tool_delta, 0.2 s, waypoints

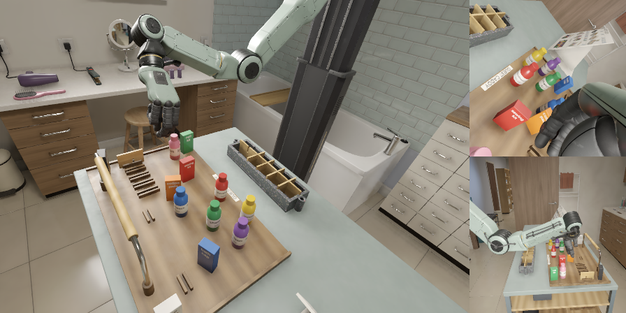R -171 375 588, -18 97 -16, 61 -2 -79, 17, tips 20 38 149, 31 75 150, 9 74 150, -14 48 79. Base. Camera 527, 7 61 79, 99 -12 0

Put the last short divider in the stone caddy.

R456476497501499501500t500500500i500501500m500499500r500500500 B500500500
